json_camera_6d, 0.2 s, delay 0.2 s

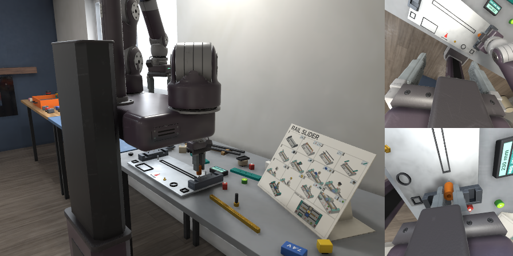R 28 171 1329, 1 97 25, 80 -16 58, 20. L -137 -152 1332, 1 97 25, 85 12 -52, 94. Base. Camera 567, -1 -97 -24
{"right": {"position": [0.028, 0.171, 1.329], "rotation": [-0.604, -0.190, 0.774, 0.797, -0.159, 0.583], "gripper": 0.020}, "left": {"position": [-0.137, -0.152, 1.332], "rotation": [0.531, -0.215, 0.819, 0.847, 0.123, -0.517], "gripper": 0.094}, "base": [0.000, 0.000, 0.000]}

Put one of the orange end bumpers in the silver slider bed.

{"right": {"position": [0.030, 0.178, 1.329], "rotation": [-0.604, -0.183, 0.776, 0.797, -0.164, 0.581], "gripper": 0.000}, "left": {"position": [-0.137, -0.152, 1.332], "rotation": [0.531, -0.216, 0.819, 0.847, 0.124, -0.517], "gripper": 0.094}, "base": [0.000, 0.000, 0.000]}
